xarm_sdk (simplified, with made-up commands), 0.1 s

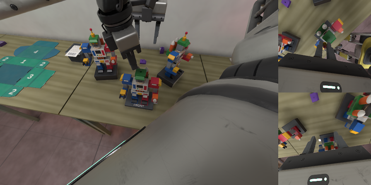R 401 -300 241, 0 0 -100, -71 -70 0, 60. L 311 -172 239, -5 -20 -98, -96 27 0, 13. Base. Head -36 57. Camera 97 -41 452, 44 -32 -84, -59 -81 0
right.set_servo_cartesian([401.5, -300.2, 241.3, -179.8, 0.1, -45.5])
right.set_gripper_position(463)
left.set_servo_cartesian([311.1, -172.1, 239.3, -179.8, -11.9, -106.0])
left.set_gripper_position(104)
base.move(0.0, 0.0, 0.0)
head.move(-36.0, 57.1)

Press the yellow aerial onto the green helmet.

right.set_servo_cartesian([401.1, -299.3, 241.6, -179.8, 0.0, -45.5])
left.set_servo_cartesian([295.8, -188.5, 238.9, -179.8, -12.1, -105.9])
left.set_gripper_position(0)
